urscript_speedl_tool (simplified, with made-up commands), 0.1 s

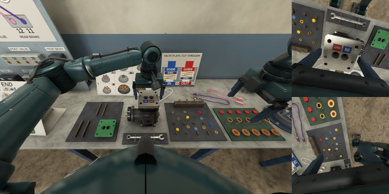R 347 272 222, 0 100 0, 2 0 -100, 107. L 13 339 332, 0 100 0, -100 0 -1, 110. Base. Head 0 46. Camera 1324, 0 72 70, 100 0 0

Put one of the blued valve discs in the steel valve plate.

right: speedl(in_tool([-0.051, -0.032, 0.131, -0.02, 0.01, -1.06]), a=5)
right: rq_move(101)
left: speedl(in_tool([0.027, 0.127, -0.098, 0.00, 0.00, 0.00]), a=5)
left: rq_move(0)
set_base([0.000, 0.000, 0.00])
set_head([0.00, 0.00])
